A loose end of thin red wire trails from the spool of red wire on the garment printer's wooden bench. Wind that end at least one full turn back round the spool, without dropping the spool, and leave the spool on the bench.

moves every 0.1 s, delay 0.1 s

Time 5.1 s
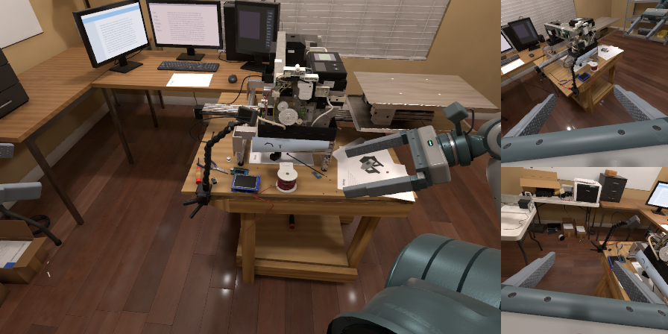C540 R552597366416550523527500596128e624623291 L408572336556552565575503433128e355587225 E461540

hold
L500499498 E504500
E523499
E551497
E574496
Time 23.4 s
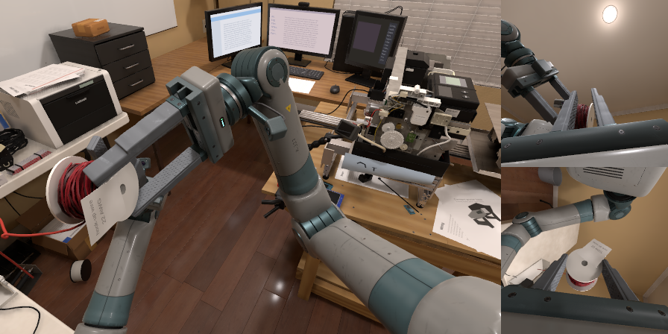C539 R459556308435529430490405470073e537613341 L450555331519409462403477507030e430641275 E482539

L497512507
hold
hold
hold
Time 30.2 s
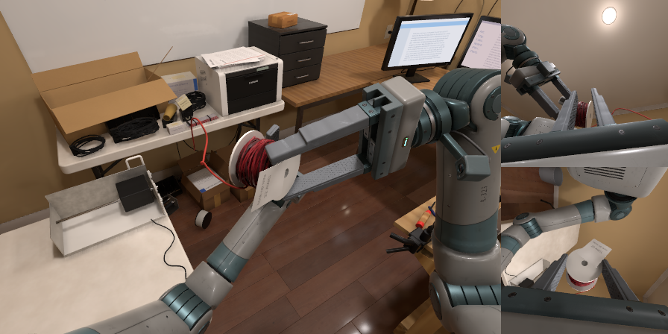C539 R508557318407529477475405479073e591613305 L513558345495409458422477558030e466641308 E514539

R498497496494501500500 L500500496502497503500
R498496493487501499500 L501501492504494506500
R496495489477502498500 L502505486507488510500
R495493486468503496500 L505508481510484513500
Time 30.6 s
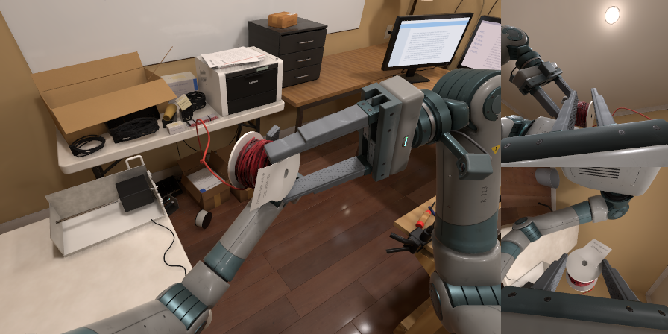C539 R508556317407528475474404490073e592613305 L513559343502411455420471553030e462641308 E514539

R493491483459504495500 L508514480513479515500
R493489481452504493500 L512518481515476515500
R493488484449505492500e508501496 L512524486517473514500
R495488488447506490500e510499496 L511529493519470513500
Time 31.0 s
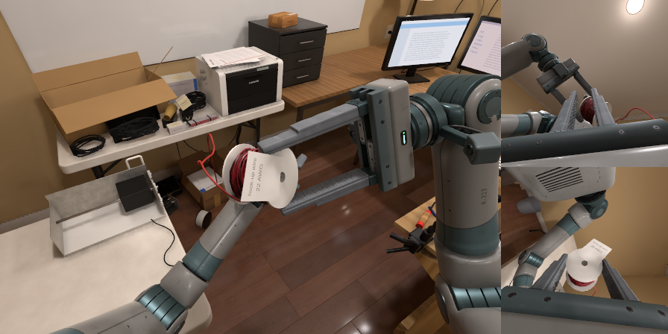C539 R506553312408521467467412535073e594613304 L517564337528420446417452528030e450643308 E514539

R496487494448507490500e513497496 L507535501521468511500
R497488501449508490500 L502539508523468509500
R499488508451510490500 L497543515526468508500
R501490514452511490500 L491546520528468507500
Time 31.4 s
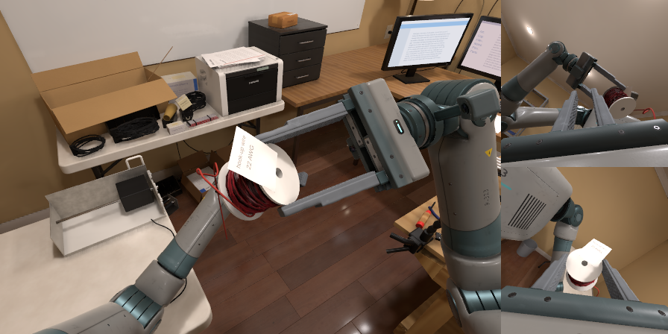C539 R505550312407513465463449578073e599612302 L518576339555438444420442487030e438643308 E514539

R504491520454513490500 L484548526530470507500e465494503
R505494526456515491500 L477550529531472506500
R509498534458517491500 L468548530531475505500
R513503541461520492500 L461543528531479504500
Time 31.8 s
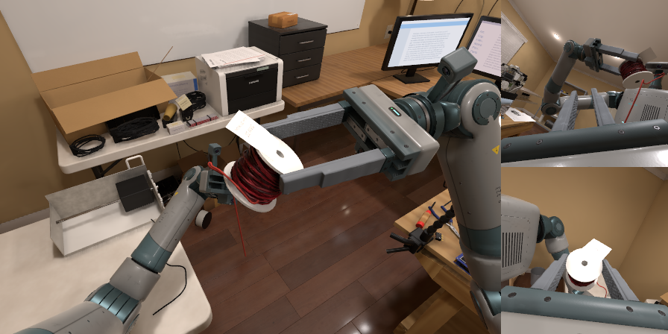C539 R506548319404509474474496596073e608608300 L512591348576460449435448445030e427641308 E514539

R518507545467521493500 L458533520528485502500
R520510544474520494500 L459522511524491500500
R520510537481517495500 L466512504518496499500
R516508528487513496500 L474506500512499499500
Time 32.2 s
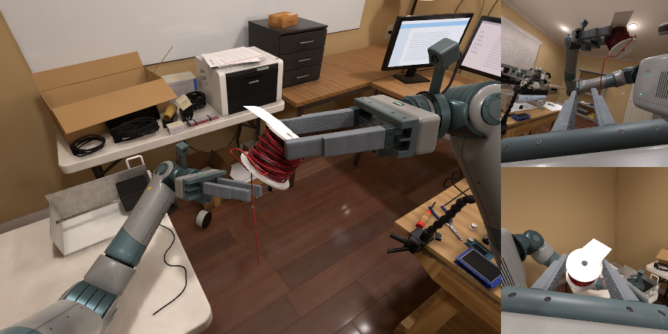C539 R511551333401511491495529596073e618605296 L500600353583475451445465424030e417639308 E514539

R511505517 L484502499507500499500
hold
hold
R501499500500501500500
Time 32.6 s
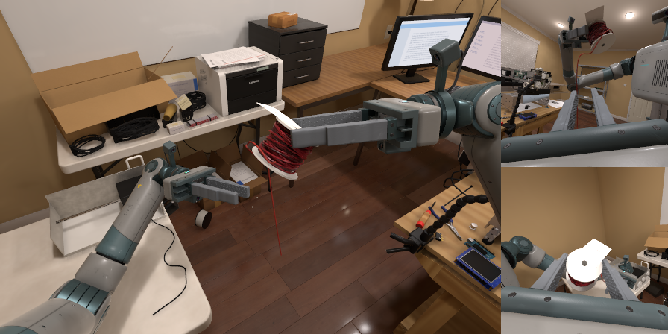C539 R514552338401513497502535594073e621603295 L495601353583477449445470422030e415638308 E514539

R500499499
hold
R500499498500500500500
hold
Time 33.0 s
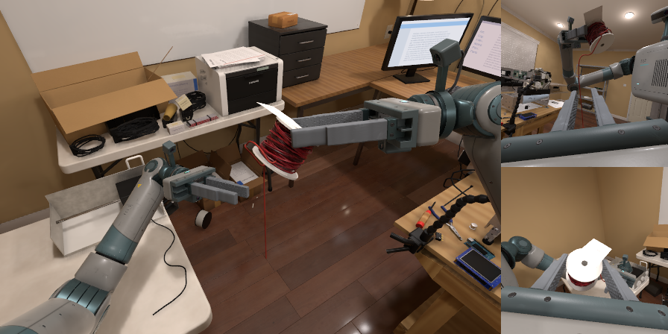C539 R514552338401513498503535594073e621603295 L495601353583477449444470422030e415638308 E514539

hold
hold
hold
hold
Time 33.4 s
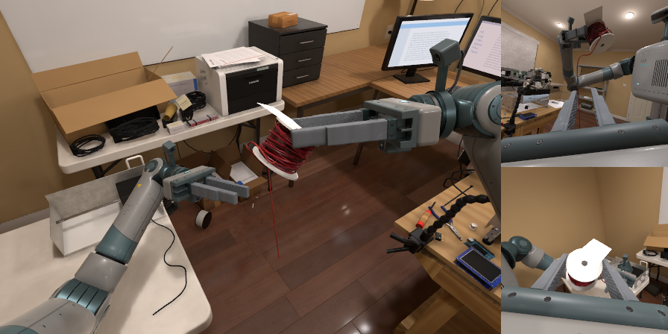C539 R514552338401513498503535594073e621603295 L495601353583477449444470423030e415638308 E514539

hold
hold
hold
hold
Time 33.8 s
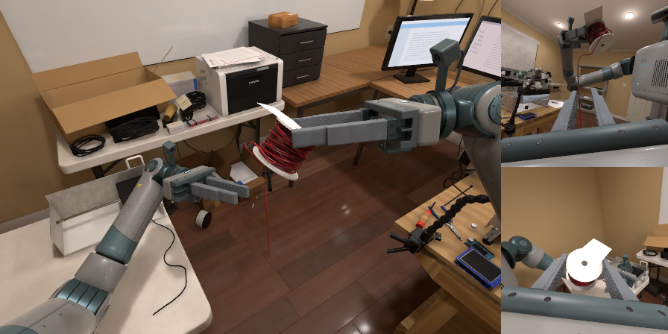C539 R514552338401513498503535594073e621603295 L495601353583477449444470423030e415638308 E514539

hold
hold
hold
hold
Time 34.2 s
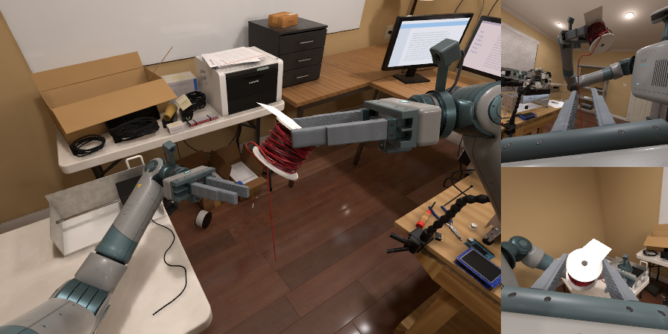C539 R514552338401513498503535594073e621603295 L495601353583477449444470423030e415638308 E514539

hold
hold
hold
hold
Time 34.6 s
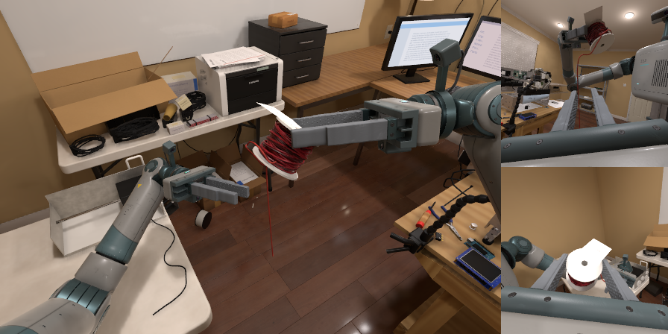C539 R514552338401513498503535594073e621603295 L495601353583477449444470423030e415638308 E514539

hold
hold
hold
hold
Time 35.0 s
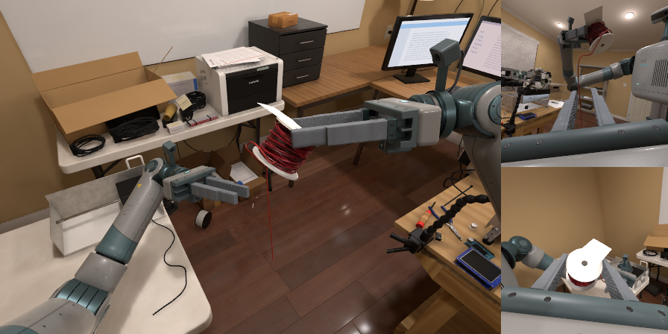C539 R514552338401513498503535594073e621603295 L495601353583477449444470423030e415638308 E514539

hold
hold
hold
hold
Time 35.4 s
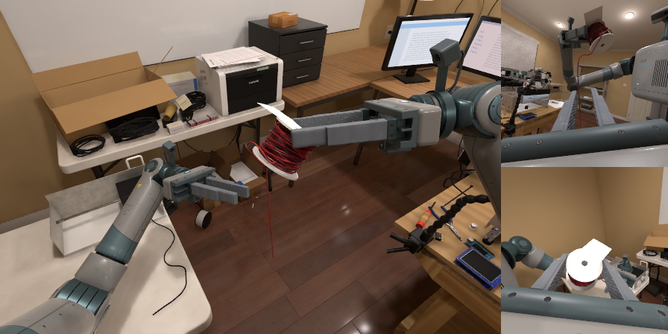C539 R514552338401513498503535594073e621603295 L495601353583477449444470423030e415638308 E514539

hold
L509497498502498498500
L518494497504496496500
L531491493505495494500
L538489489505495494500
L537489487504496495500
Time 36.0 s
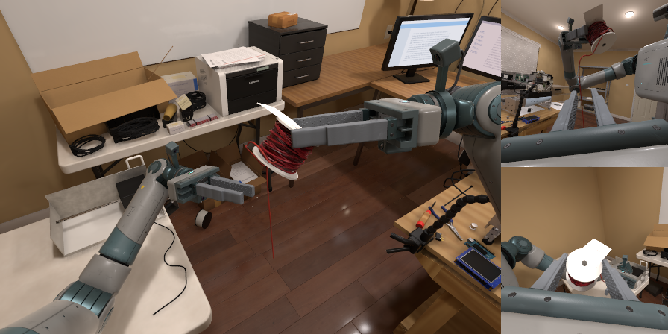C539 R514552338401513498503535594073e621603295 L501599352584475451446475420030e420640307 E514539

L531490486
L520493490
L510496493500500500470
L503498497500500500500
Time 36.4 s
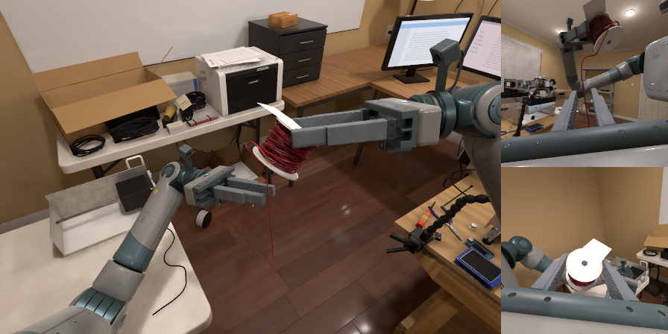C539 R514552338401513498503535594073e621603295 L510597349584474453448479417030e424642306 E514539

hold
hold
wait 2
R497496497500500501500 L501494497497502499500
R493493495500499502500 L503488494493505497500
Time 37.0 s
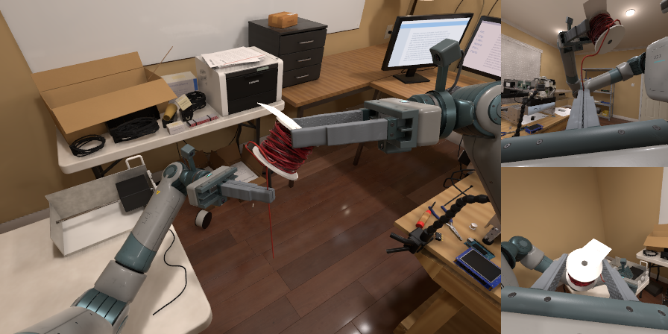C539 R514552338401513498503535594073e621603295 L511596349584474453447479418000e424642306 E514539

R489489492500499503500 L505479492487510494500
R485486490500499504500 L507471490482513492500
R482483489501499504500 L508465490477517491500
R480482488502498505500 L510462489474519490500
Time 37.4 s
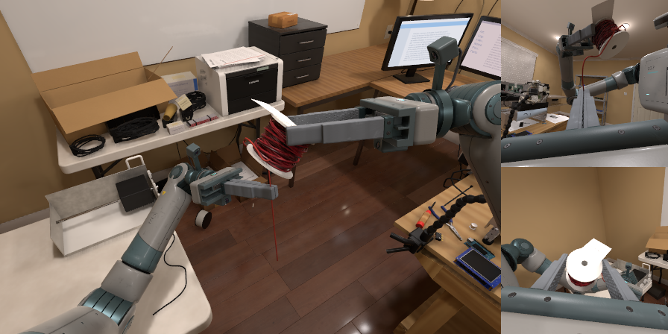C539 R511549336401510497501535594073e619603296 L513590347577462449438472427000e430643306 E514539

R479482488503499505500 L511461489473521489500
R479484489503499504500 L512462488473522489500
R480485491505500503500 L513464487473523489500
R481487492506500503500 L514466486473523489500
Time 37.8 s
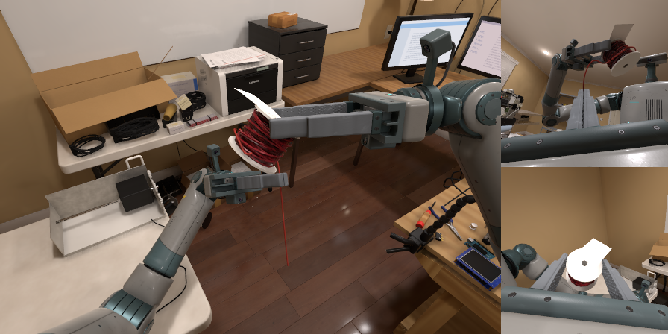C539 R504544333400506496498532595073e614603300 L516579344560439448420462452000e441645305 E514539

R482489494507501502500 L513468484474524489500
R483490497508502502500 L513469482474525489500
R484491500509503501500 L511471480475526490500
R486492502511504501500e489499507 L509473479476527490500
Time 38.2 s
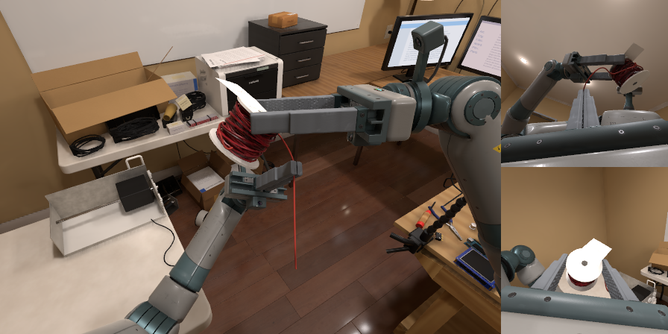C539 R499541332400504498499525597073e611602302 L520569339538419455408464486000e454649298 E514539

R489494505512505500500e492498506 L505475478477528491500
R491495507513506499500e494497505 L502477478478529491500
R494496511513506497500e497494505 L499479478479529492500
R496497513514507496500 L496481479479530493500
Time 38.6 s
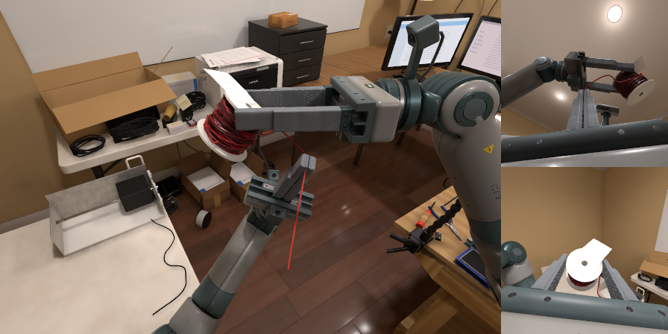C539 R495540334400504503504512599073e609601304 L522561333518407469406475522000e463652288 E514539

R500498516515508495500 L493484482480531494500e513511462
R503499518516509494500 L490486484481532495500e507511463
R507500519516509492500 L488488488481533496500
R511501520516509490500 L487490492481534497500
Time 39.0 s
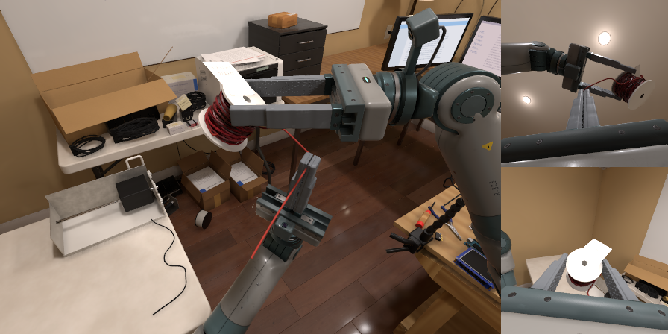C539 R495539339401508513513496599073e611597305 L521556327503401486418489556000e466655276 E514539

R516503521515510488500 L488493497481535498500
R520504521514510487500 L489495501481536499500
R526506521513510485500 L492499506481537500500
R531508520511510483500 L496502510480539502500
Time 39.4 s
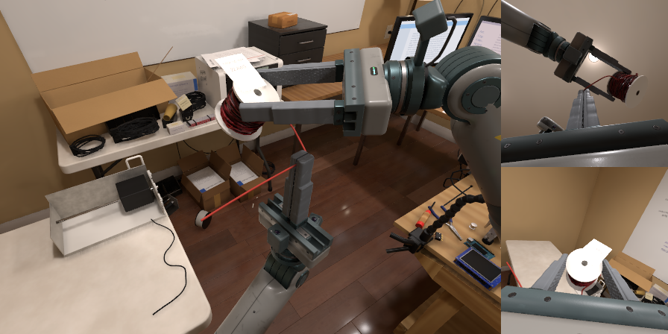C539 R501540346405517525521478595073e616591305 L517554327500400507445506583000e462658267 E514539

R537513518508510481500 L502506514480540503500
R541517516505511480500 L507510516479542504500
R546523514501511479500 L514516517478543506500
R549527512497511479500 L520521517477544507500
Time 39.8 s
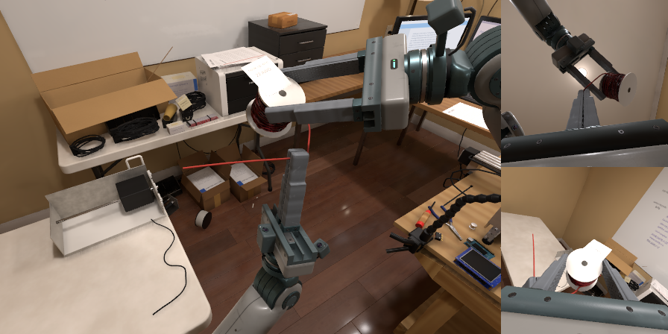C539 R512545352413533537526465590073e625582302 L518556331510404527484525596000e451660265 E514539

R550532508493510480500 L526526516477544508500
R551535505489510481500 L530529514477544508500
R550538500485510483500 L533532510477544509500
R549540496482510484500 L535534506477545509500
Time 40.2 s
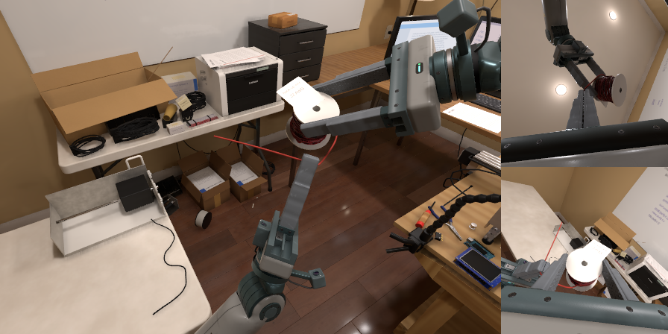C539 R528555355427553543528466590073e634575297 L526564337534414539526548584000e438659269 E514539

R547541491478510486500 L534535500477545509500
R544542486476510488500 L533535494476545509500
R541542480473509491500 L530533487476546509500
R537541474470508493500 L527530479475546509500
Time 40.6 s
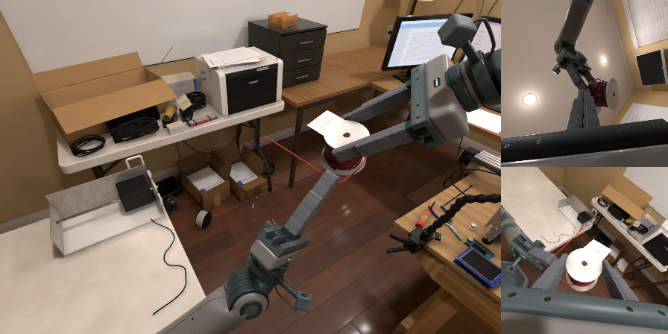C539 R543569353440572535534483592073e639571292 L537575338560429536553569548000e423654282 E514539

R532538467467507496500 L523526471475546508500
R526535462465506499500 L519521465474547508500
R520529457463505502500 L513515460473546507500
R514523454461504505500 L508509459471546506500
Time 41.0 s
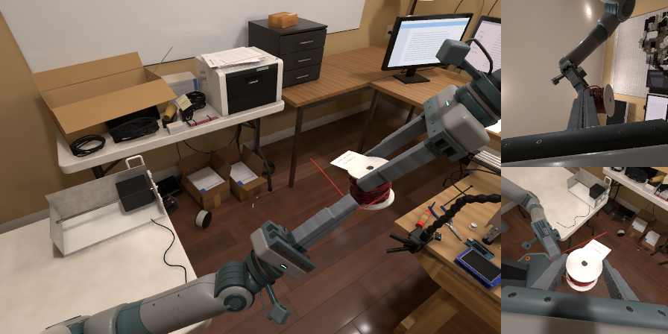C539 R553581343445583512541514590073e642572288 L545583329579442519560580498000e410640303 E514539

R507514453459503509500 L504501462470544504500
R501505455458503512500 L500491467468542502500
R497496459458504516500 L497480474467539499500
R493489465459505518500 L496471481467537497500
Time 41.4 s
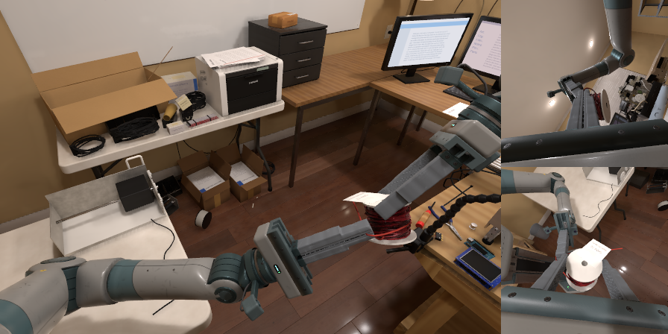C539 R555586329438576479541554573073e643577285 L547583318585448499544572447000e405621322 E514539

R492482473460505519500 L495465487468535495500
R492478480463505519500 L494463491470532494500
R494478488469505516500 L493466494475527494500
R496481493475504513500 L493471495480522495500
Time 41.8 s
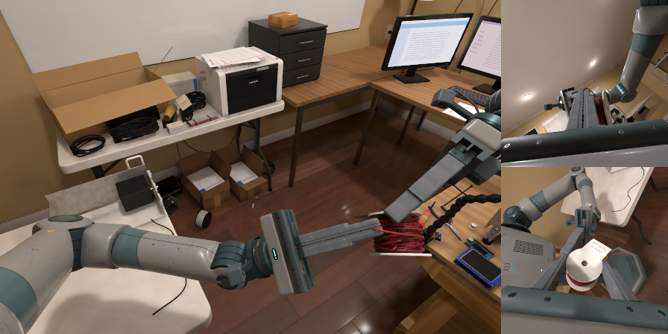C539 R553581321424548456531586540073e643584283 L546574314580441488521546414000e409609333 E514539

R498485496482503510500 L494478496485516496500
R499489498487501507500 L494483497490511497500
R500492499493500505500 L495489497494507497500
L496493498
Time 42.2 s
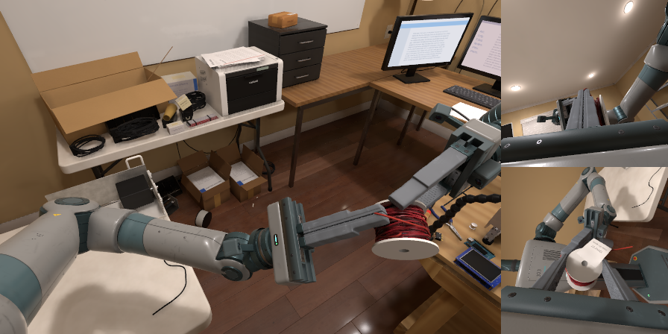C539 R553577320418531452524595521073e643587281 L545567313575436484506531405000e410605336 E514539

hold
hold
hold
hold
